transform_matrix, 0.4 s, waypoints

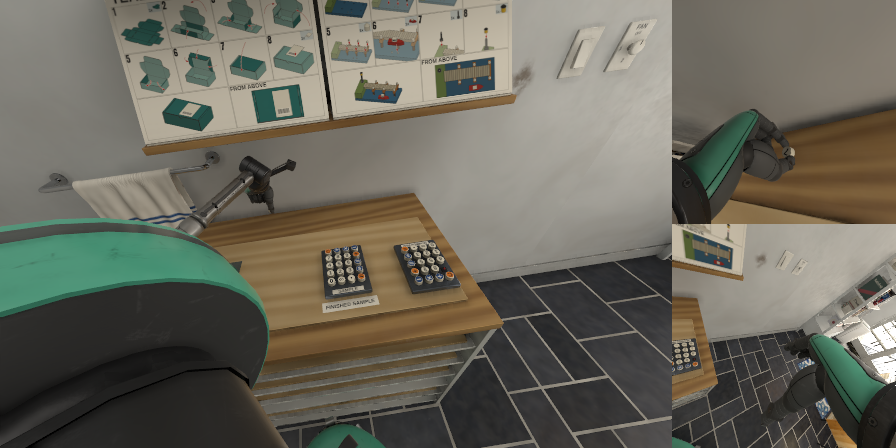R 482 -72 1281, 0 0 -100, 100 0 0, 96, tips 15 -12 123, 21 106 124, 4 106 125, -13 107 122, -28 104 102. L 416 702 827, 0 1 -100, -30 -95 -1, 5, tips 15 -33 124, 16 -62 125, 7 -44 64, -9 -41 57, -21 -40 52. Base. Head 43 34. Camera 130 60 1281, 51 56 -65, 67 -73 -10
right matrix: 0.001 1.000 0.001 0.482 1.000 -0.001 0.000 -0.072 0.000 0.001 -1.000 1.281; gripper: 0.096; thumb: 0.015 -0.012 0.123; index: 0.021 0.106 0.124; middle: 0.004 0.106 0.125; ring: -0.013 0.107 0.122; little: -0.028 0.104 0.102
left matrix: 0.953 -0.304 0.005 0.416 -0.304 -0.953 0.011 0.702 0.001 -0.012 -1.000 0.827; gripper: 0.005; thumb: 0.015 -0.033 0.124; index: 0.016 -0.062 0.125; middle: 0.007 -0.044 0.064; ring: -0.009 -0.041 0.057; little: -0.021 -0.040 0.052
base: 0.000 0.000 0.000
head: 0.750 0.601

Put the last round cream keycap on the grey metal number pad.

right matrix: 0.000 1.000 0.001 0.482 1.000 0.000 0.000 -0.072 0.000 0.001 -1.000 1.281
left matrix: 0.975 -0.222 0.009 0.507 -0.222 -0.975 0.013 0.616 0.006 -0.015 -1.000 0.826; gripper: 0.000; thumb: 0.016 -0.043 0.121; index: 0.017 -0.052 0.122; middle: 0.007 -0.045 0.063; ring: -0.010 -0.043 0.056; little: -0.021 -0.041 0.051
